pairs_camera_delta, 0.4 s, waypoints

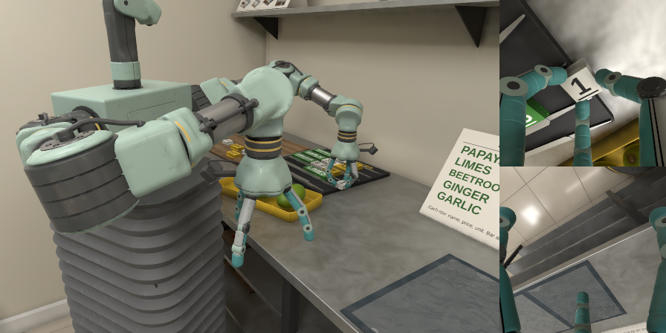R 22 118 627, 0 93 36, 50 -31 81, 142, tips 0 -82 147, 71 41 147, -71 41 147. L 316 53 1217, 1 93 37, 46 32 -83, 36, tips 0 24 146, 24 -14 146, -23 -14 146. Base. Camera 523, 0 -93 -36

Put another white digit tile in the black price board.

R: position x=+0 y=+0 z=+0 | L: position x=-12 y=-7 z=+18 rotation rx=+0.0 ry=+0.0 rz=-0.1 grip=-15 thumb thumb_x=+0 thumb_y=-3 thumb_z=-1 index index_x=-13 index_y=+2 index_z=-5 middle middle_x=+14 middle_y=+3 middle_z=-5 | base forward=+0 left=+0 turn_left=+0.0
